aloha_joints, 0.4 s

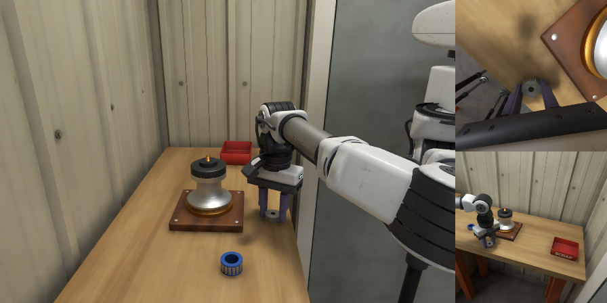R joints -59 100 79 136 75 91 -134, 560 -58 865, 0 -1 -100, 84 -55 1, 35. Torso joints 526. Camera 679 551 1249, -3 -93 -35, -100 3 -1
[-1.037, 1.739, 1.372, 2.373, 1.314, 1.580, -2.345, 0.32, 0.526]

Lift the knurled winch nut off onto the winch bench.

[-1.036, 1.758, 1.332, 2.355, 1.271, 1.599, -2.328, 0.82, 0.526]
